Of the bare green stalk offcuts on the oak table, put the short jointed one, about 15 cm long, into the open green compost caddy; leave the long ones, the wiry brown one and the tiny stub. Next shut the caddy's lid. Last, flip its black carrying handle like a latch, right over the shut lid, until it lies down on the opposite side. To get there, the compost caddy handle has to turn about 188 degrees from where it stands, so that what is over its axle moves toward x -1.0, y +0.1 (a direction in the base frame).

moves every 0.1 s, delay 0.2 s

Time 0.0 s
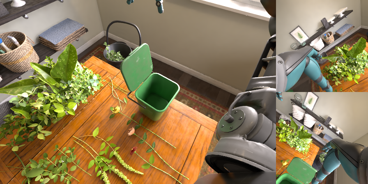C557 R507552366501600500417500556096t515488623i521606624m504606625r487607622e604546329 L404559300500600500583500444096t515512623i521394624m504394625r487393622e425558208

hold
Rm500498500
Ri498500500m500481499r500489501
Ri496500500m500456485r500458494
Ri495500500m502445462r502437467
Rm502460457r503450448
Ri498500500m502483470r502479458
Rr501497480
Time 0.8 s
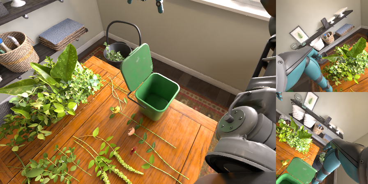C557 R507552366501600500417500556076t515488623i517605624m505552599r488549602e604546329 L404559300500600500583500444096t515512623i521394624m504394625r487393622e425558208

Rm500499494r500499493
Rt500501500i500499500m500500495r500500495
R500500500500505500500t500512501i500489501
R500500500500512500500t500515501i500487501
R500500500500516500500t500513499i500485495
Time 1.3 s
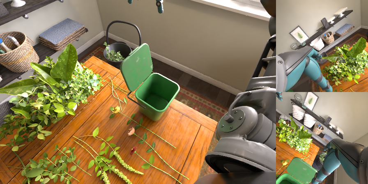C557 R507552366501600500417500556069t515489623i515604624m506543575r490540567e604546329 L404559300500600500583500444096t515512623i521394624m504394625r487393622e425558208

R500500500500518500500t500511493i500486487
R500501500500514500500t500513484i500487483
Rt501510485i501490489
Rt501510489i501490495
Rt501511496i501491499
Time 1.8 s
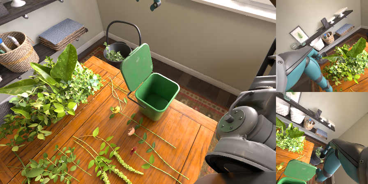C557 R507553366501600500434500575032t516513613i516578610m506543574r490540566e604540326 L404559300500600500583500444096t515512623i521394624m504394625r487393622e425558208

Rt501507499i501495500
R500499500t500503500i500496500 L500499500
R500495500i500498500e500495500 L500495500e500495500
R500488500e500487500 L500488500e500488500
R500480501t500503500e500480500 L500481500e500481500
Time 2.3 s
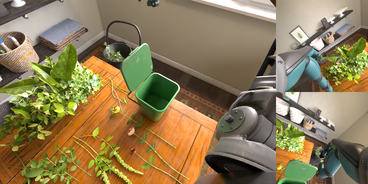C557 R507552366501600500434500575017t517524607i517568608m506543574r490540566e604540326 L404559300500600500583500444096t515512623i521394624m504394625r487393622e425558208

R500475501t500501499i500497499r500500499e499476499 L500476500e501476501
R500474500t501505498i501494498m500500497r500500497e499475498 L500474500e502475501
R500476500t500501499i500499499m500501500r500501500e499477499 L500476500e501477501
R500479500t501501501i500502501m500500501r500500501e500479500 L500479500e500480501
R500479500e500479500 L500479500e500479500
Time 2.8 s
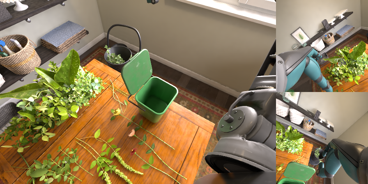C557 R507551366501600500434500575013t517526606i518565607m506543573r490540565e604539325 L404557300500600500583500444096t515512623i521394624m504394625r487393622e425557208

R500480500e500479500 L500480500e500479500
R500480500e500479500 L500480500e500480500
R500480500e500480501 L500480500e500480500
R500480500e500480501 L500480500e500480500
R500484500e501483502 L500484500e498482499
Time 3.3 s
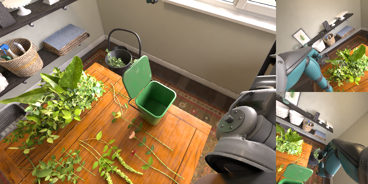C557 R507551366501600500434500575013t518527607i518567608m506543574r490540566e604538325 L404557300500600500583500444096t515512623i521394624m504394625r487393622e425557208

R500491500e501489502 L500491500e498488498
hold
hold
hold
hold
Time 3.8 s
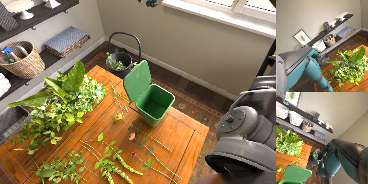C557 R507553366501600500434500575013t518527607i518567608m506543574r490540566e604540326 L404559300500600500583500444096t515512623i521394624m504394625r487393622e425558207

hold
B503500504
B510500514
B521500529
R499499500 B532499543
B542497555
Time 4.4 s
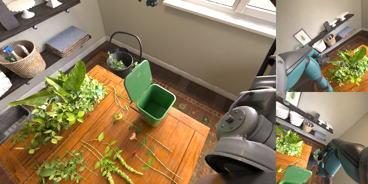C557 R507553366501600500434500575013t518527607i518567608m506543574r490540566e604540326 L404559300500600500583500444096t515512623i521394624m504394625r487393622e424558208

B549496565
B554493572
B557490576
B557487577
B554484575
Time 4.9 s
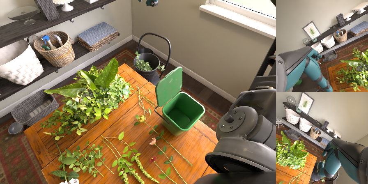C557 R507552366501600500434500575013t518527607i518567608m506543574r490540566e599540330 L404559300500600500583500444096t515512623i521394624m504394625r487393622e423558207

B549482570
B543482562
B535483552
B525486539
B516491525
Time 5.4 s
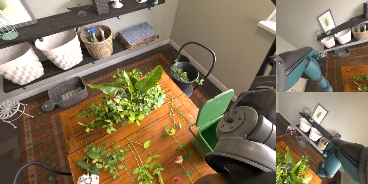C557 R507552366501600500434500575013t518527607i518567608m506543574r490540566e604540326 L404559300500600501583500444096t515512623i521394624m504394625r487393622e425558207

B507497511
hold
hold
hold
hold
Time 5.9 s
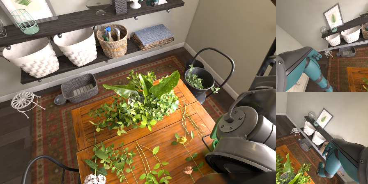C557 R507552366501600500434500575013t518527607i518567608m506543574r490540566e604540326 L404559300500600500583500444096t515512623i521394624m504394625r487393622e425558207

hold
hold
R500501501
R499504503499500501500
R498508507498501502500e500502501
R497512510497502503500e501501500
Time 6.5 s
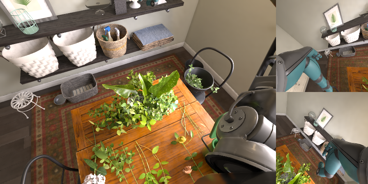C557 R507553366501600500434500575013t518527607i518567608m506543574r490540566e604540326 L404559300500600500583500444096t515512623i521394624m504394625r487393622e425558207

R497516514496503503500e501503501
R497521517494503504500e501506502
R497526520494504505500e500507503
R497530523493505506500e501508503
R497535526493506507500e502510503
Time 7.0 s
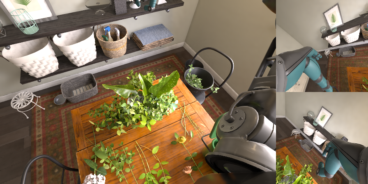C557 R506560372496600494437502578013t518527607i518567608m506543574r490540566e604542327 L404559300500600500583500444096t515512623i521394624m504394625r487393622e425558207

R499540528492506508500e502511503
R501544529492507508500e502511503
R504549531493509508500e502511503
R507554531493510507500e502514504
R510558531493511507500e502513503
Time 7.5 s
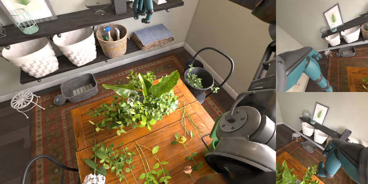C557 R505579385482597482445506583013t518527607i518567608m506543574r490540566e605547328 L404559300500600500583500444096t515512623i521394624m504394625r487393622e425558207

R514560530493512507500e501512503
R519564529494513507500e502513502
R523566527495514507500e502513502
R527568524497514505500e502514502
R531567520498514504500e502514502
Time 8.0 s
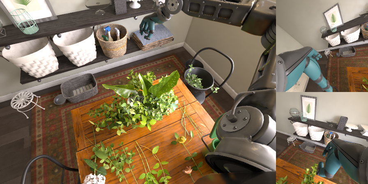C557 R510609400465590475461511592013t518527607i518567608m506543574r490540566e606554330 L404559300500600500583500444096t515512623i521394624m504394625r487393622e425558207

R536567517498513503500e502513501
R540566514499513502500e501514502
R543563511500513501500e501512501
R544559508501512500500e501513501
R546556504502511499500e500511501
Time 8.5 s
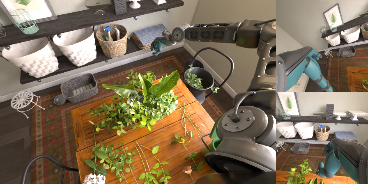C557 R525640409454587480481513597013t518527607i518567608m506543574r490540566e606562331 L404559300500600500583500444096t515512623i521394624m504394625r487393622e425558207

R546550502503510499500e500510501
R547546499503509498500e500509501
R545539499503508497500e500509501
R543534497503507497500e500508501
R541529497503506497500e501508500 Le500500501
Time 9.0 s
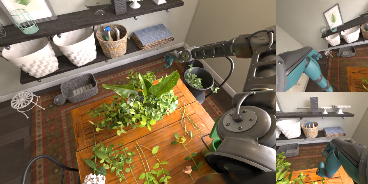C557 R548669412452587491500510600013t518527607i518567608m506543574r490540566e607568332 L404559300500600500583500444096t515512623i521394624m504394625r487393622e425558207

R537524496503505497500e500507500
R531520497503504498500e499505501
R528517496503503497500e499506501
R522512497503502498500e499503500
R517508498502501498500e500503500
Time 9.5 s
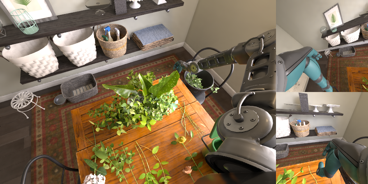C557 R570685410456590502512504599013t518527607i518567608m506543574r490540566e607571332 L404559300500600500583500444096t515512623i521394624m504394625r487393622e425558208

R511505499501501499500e500502500
R506503499e500502500
Re500500500
hold
hold
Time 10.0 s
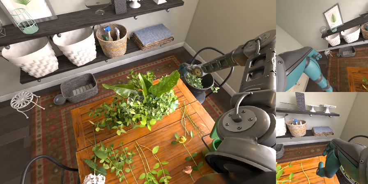C557 R578688409458590506514500599013t518527607i518567608m506543574r490540566e606572332 L404558300500600500583500444096t515512623i521394624m504394625r487393622e425558208

R495512499
R489524498
R483537496
R482542496
R480546496e472538508
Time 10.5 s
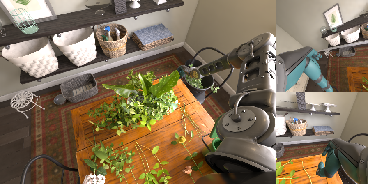C557 R576693408458590506514500599013t518527607i518567608m506543574r490540566e604576333 L404558300500600500583500444096t515512623i521394624m504394625r487393622e425558208

R480547496e470540505
R479543498501500499500
R484541496
R487531499
R490523501
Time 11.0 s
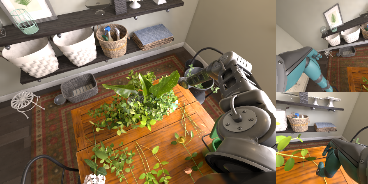C557 R565719406458591505513500599013t518527607i518567608m506543574r490540566e591596336 L404559300500600500583500444096t515512623i521394624m504394625r487393622e425558208

R493516502
R495513501
R496512498t498500500i499502501
Rt497499501i499504502
Rt495499502i498505503
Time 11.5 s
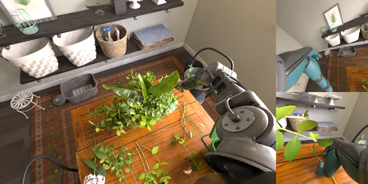C557 R561727407458591507514499599011t520527605i518563605m506543574r490540566e584608334 L404559300500600500583500444096t515512623i521394624m504394625r487393622e425558207

Ri498507504
R496509494t496503503i499500504
R496506494t497503502i499499503
R496503495t498504502i500498503
R496503495t498505501i500497502
Ri501496501
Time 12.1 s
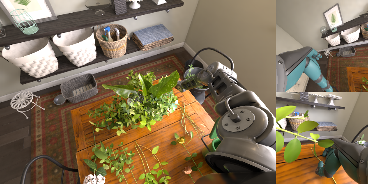C557 R561726408458591507514499599010t520528606i518563606m506543574r490540566e584607334 L404559300500600500583500444096t515512623i521394624m504394625r487393622e425558207

R498504496t499504500i500496500
Ri500495500
Rt499503500i500496500
Ri500496501
Rt499498501i500496501
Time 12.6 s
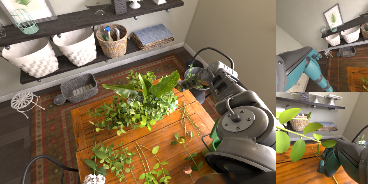C557 R561726407458591506514499599002t518534606i518558607m506543574r490540566e584607334 L404559300500600500583500444096t515512623i521394624m504394625r487393622e425558208

Ri500496501
Rt499500500i500499500
Rt500504499i501498499m500500498r500500498
Rm500500497r500500497
Rt500504499i500498499m500500497r500500497
Rm500500497r500500497
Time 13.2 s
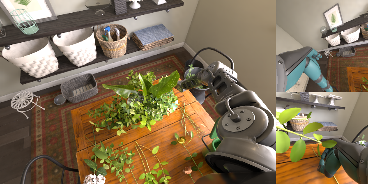C557 R561726407458591507514499599000t518535606i519553607m506543574r490540566e584607334 L404559300500600500583500444096t515512623i521394624m504394625r487393622e425558208

Ri500498500m500500497r500500497
hold
R500499498m500500497r500501497
R501494497
R504487498t500503499m500500497r500501498
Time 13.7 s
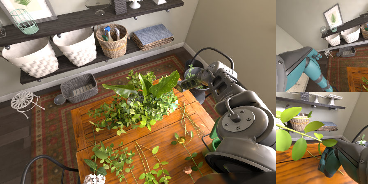C557 R560726407458591506514499599000t518537605i520551607m506543569r490540561e584607334 L404559300500600500583500444096t515512623i521394624m504394625r487393622e425558208

R509481498t500502500m500501499
R516475497500498499500m500501500r500500501
R522473494500494497500m500500502
R525472494501489495500
R525473493502485493500
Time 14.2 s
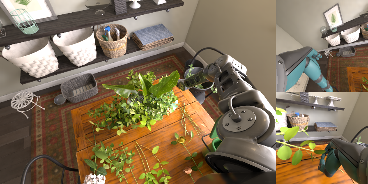C557 R564719405459591506513500599000t518538606i519551608m506544566r490541558e590598336 L404559300500600500583500444096t515512623i521394624m504394625r487393622e425558208

R525474492503483492500t500502499i500497498r500500501
R525474492503483492500t500503499
R525474492502483492500m500501499r500501499
R525474493502483491500t500504499i501496498m500501498
R525475493502482491500r500501498
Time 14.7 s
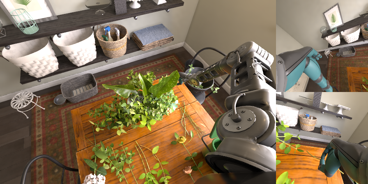C557 R576707402469595501491496599000t518538606i519551608m506544567r490541560e601583335 L404559300500600500583500444096t515512623i521394624m504394625r487393622e425558208

R525475492503482492500t500503499
R525475492503483492500i500497498
R525475491503483492500t500502499m500500501r500499501
R525475492502483492500t500503498
R523477493502484492500t500502498
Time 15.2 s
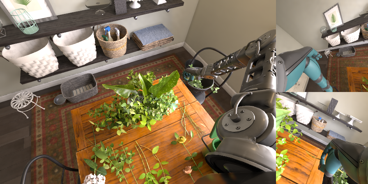C557 R591692398486599498457496590000t518538606i519552608m506545566r490542558e608570331 L404559300500600500583500444096t515512623i521394624m504394625r487393622e425558208

R519481495502487493500t500502499m500500501r500500501e507485493
R514487495501491495500
R507493497500495498500m500499501r500500501
hold
hold
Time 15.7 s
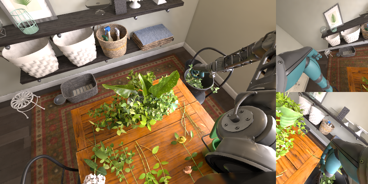C557 R602681394499600500436500577000t518538606i519551608m506544567r490542560e612561327 L404559300500600500583500444096t515512623i521394624m504394625r487393622e425558208

hold
B499500498
B499500492
B499501483
B499501474
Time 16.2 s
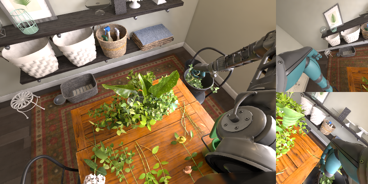C557 R603681394500600500435500576000t518538606i519551608m507543567r490542560e611560327 L404559300500600500583500444096t515512623i521394624m504394625r487393622e425558207

B499501465
B498501457
R500500500 B498501449
B497501442
B497501435
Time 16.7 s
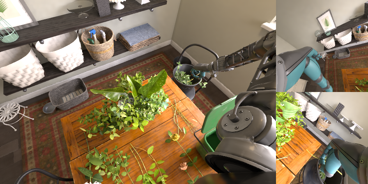C557 R603681394500600500435500576000t518538606i519551608m507543567r490542560e609560329 L404559300500600500583500444096t515512623i521394624m504394625r487393622e425558206

B496502429
B496502424
B496501421
B496501418
B495501415
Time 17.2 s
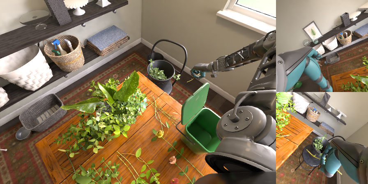C557 R603681394500600500435500576000t518538606i519551608m507543567r490542560e612560327 L404559300500600500583500444096t515512623i521394624m504394625r487393622e425558208

B495500414
B495500414
B495500415
B495500416
B495499419
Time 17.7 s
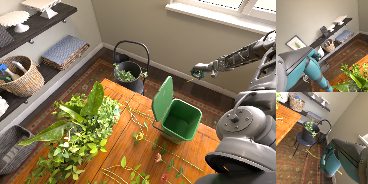C557 R603681394500600500435500576000t518538606i519551608m507543567r490542560e608560330 L404559300500600500583500444096t515512623i521394624m504394625r487393622e425558204

B496499422
B496499427
B497499433
B497499439
B497499446
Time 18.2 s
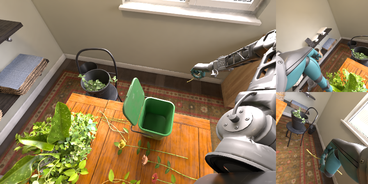C557 R603681394500600500435500576000t518538606i519551608m507543567r490542560e609560329 L404559300500600500583500444096t515512623i521394624m504394625r487393622e425558205

B498499454
B499499462
B499499470
B499499479
B499500488
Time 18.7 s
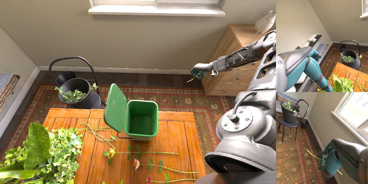C557 R603681394499600500435500576000t518538606i519551608m507543567r490542560e610560328 L404559300500600500583500444096t515512623i521394624m504394625r487393622e425558206

hold
hold
hold
hold
hold
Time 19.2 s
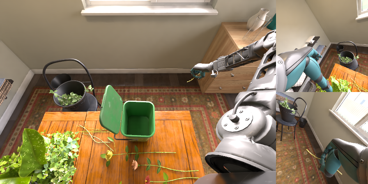C557 R603681394500600500435500576000t518538606i519551608m507543567r490542560e612560327 L404559300500600500583500444096t515512623i521394624m504394625r487393622e425558208

R488497493500498500500
R475493485500495500500
R463490477501493501500
R457489472501492501500
R453488470500491501500
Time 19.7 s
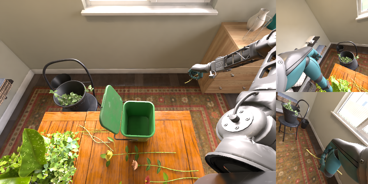C557 R596679390500600500432500573000t518538606i519551608m507543567r490542560e613558326 L404559300500600500583500444096t515512623i521394624m504394625r487393622e425558208

R452488470500491501500
R452487470500491502500m500501500r500500499
R453488469500491502500t500504498i501496497m500501499
R453488470500490501500m500501498r500501498
R453488470501490501500t500503499i501496498
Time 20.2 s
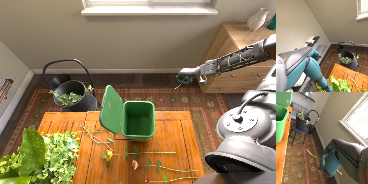C557 R572673375497600501421498562000t518538606i519551608m507544567r490542560e616550320 L404559300500600500583500444096t515512623i521394624m504394625r487393622e425558208

R453488470501491501500t500502499i500497498
R453488470500491502500m500500501r500499501
R453488470500491502500m500499502r500499502
R453488470500491501500
R453488470500491501500
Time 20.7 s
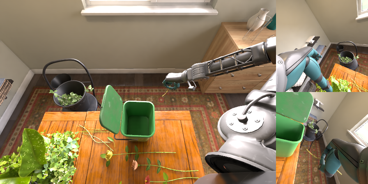C557 R550667361496600502413496549000t518538606i519551608m507544566r490542558e619551317 L404559300500600500583500444096t515512623i521394624m504394625r487393622e425558208

R453488470500491501500
R453487470501491502500
R453488470501491502500
R453488471501491501500
R453488470500491500500
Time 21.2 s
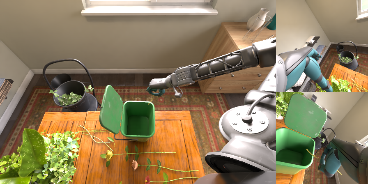C557 R525661346493600501406493534000t518538606i519551608m507543567r490541560e618557321 L404559300500600500583500444096t515512623i521394624m504394625r487393622e425558208

R454489469500491500500
R457491469500491498500
R467498471499492492500
R481505473498494486500
R496512479497497483500
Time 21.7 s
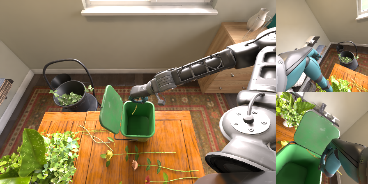C557 R501656331494600501402493519000t518538606i519551608m507543567r490541560e608568331 L404559300500600500583500444096t515512623i521394624m504394625r487393622e425558208

R507514486498499482500
R509513492498500485500
R507509495499500489500
R504505497499500494500
hold
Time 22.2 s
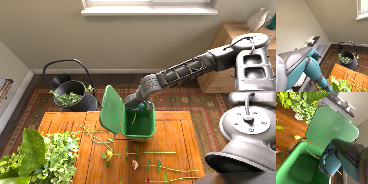C557 R499661321522597497404523514000t518538606i519551608m507543567r490541560e596578338 L404559300500600500583500444096t515512623i521394624m504394625r487393622e425558208

hold
hold
R500514500
R501529499
R501542498
R500547499
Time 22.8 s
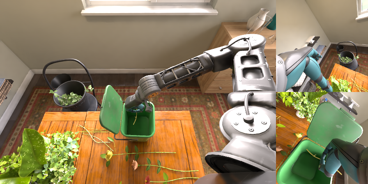C557 R500664320526597496404526513000t518538606i519551608m507543567r490541560e594580339 L404559300500600500583500444096t515512623i521394624m504394625r487393622e425558208

R500549500
R500547500
R500546500e484519501
R499546500i501497498
R498544501501500501500t500503499i501496498
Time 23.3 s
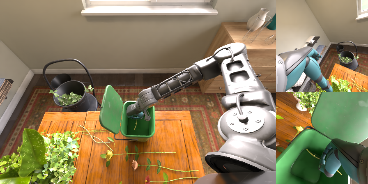C557 R501687320526596496404526513000t518538606i519551608m507543567r490541560e588590339 L404559300500600500583500444096t515512623i521394624m504394625r487393622e425558208

R500543500i501496497m500501499r500500499
R500537500m500501498r500501498
R500530500
R500524500
R500520500t500502499i500497498
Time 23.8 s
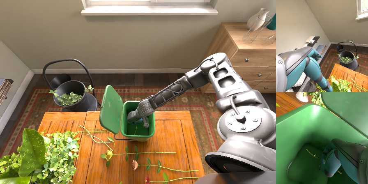C557 R500709320526597497404526513000t518538606i519551608m507544566r490542559e581601338 L404559300500600500583500444096t515512623i521394624m504394625r487393622e425558208

R500512500m500500501r500499501
Rm500499502r500499502
R500500501
hold
Ri500498499
